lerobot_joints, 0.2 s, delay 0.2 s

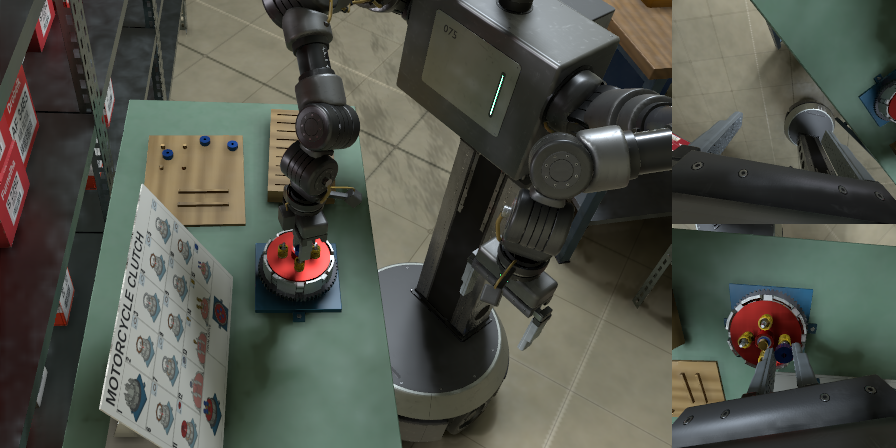R joints 113 -10 -127 84 -51 27 -157, 527 22 135, 0 0 -100, 30 95 0, 24. L joints -30 137 33 116 -64 31 149, 448 390 293, 0 0 -100, 0 -100 0, 110. Torso joints 777. Camera 1080 665 1151, -47 -48 -74, -78 62 9
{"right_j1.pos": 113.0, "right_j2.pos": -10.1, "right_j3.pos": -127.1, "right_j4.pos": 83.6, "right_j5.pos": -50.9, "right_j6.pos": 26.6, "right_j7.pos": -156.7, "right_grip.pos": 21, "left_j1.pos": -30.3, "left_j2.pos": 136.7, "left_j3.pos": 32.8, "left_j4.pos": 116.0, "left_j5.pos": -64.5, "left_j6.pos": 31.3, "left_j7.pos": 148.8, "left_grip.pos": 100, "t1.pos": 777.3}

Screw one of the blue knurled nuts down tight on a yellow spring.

{"right_j1.pos": 111.6, "right_j2.pos": -10.4, "right_j3.pos": -127.8, "right_j4.pos": 83.2, "right_j5.pos": -50.4, "right_j6.pos": 25.5, "right_j7.pos": -156.8, "right_grip.pos": 10, "left_j1.pos": -30.3, "left_j2.pos": 136.7, "left_j3.pos": 32.8, "left_j4.pos": 116.0, "left_j5.pos": -64.5, "left_j6.pos": 31.3, "left_j7.pos": 148.8, "left_grip.pos": 100, "t1.pos": 777.3}
